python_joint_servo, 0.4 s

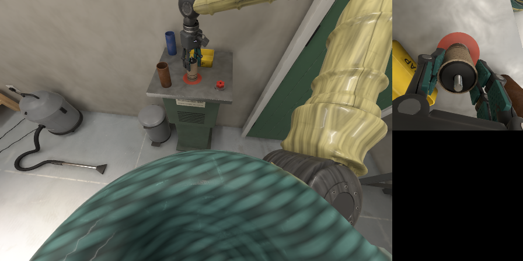R joints 125 49 53 109 108 74 -143, 707 -257 969, 0 0 -100, -23 97 0, 51. Torso joints 580. Base. Head -23 60. Camera 112 -27 1411, 46 -19 -87, -39 -92 0
arm.servo_j([2.175, 0.851, 0.928, 1.902, 1.891, 1.300, -2.499])
arm.gripper.move(0.051)
torso.move(0.580)
base.move(0.000, 0.000, 0.000)
head.move(-0.401, 1.050)

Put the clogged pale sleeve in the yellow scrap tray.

arm.servo_j([2.239, 0.850, 0.960, 1.876, 1.954, 1.377, -2.522])
arm.gripper.move(0.041)
head.move(-0.401, 1.048)
